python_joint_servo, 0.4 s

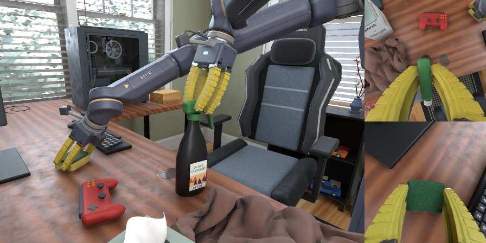R joints 67 20 -96 32 -143 53 57, 854 -396 22, 48 -34 -81, -57 -82 0, 74. L joints 89 -7 -102 93 103 -105 149, 530 -160 225, 33 9 -94, 24 -97 0, 25. Camera 729 346 355, -29 -91 -29, -95 30 3
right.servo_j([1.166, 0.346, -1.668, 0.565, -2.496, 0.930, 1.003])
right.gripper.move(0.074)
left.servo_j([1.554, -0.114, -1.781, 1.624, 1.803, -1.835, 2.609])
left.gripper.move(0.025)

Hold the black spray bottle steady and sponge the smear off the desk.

right.servo_j([1.185, 0.382, -1.686, 0.652, -2.524, 0.972, 1.038])
right.gripper.move(0.072)
left.servo_j([1.554, -0.115, -1.781, 1.623, 1.802, -1.835, 2.610])
left.gripper.move(0.017)
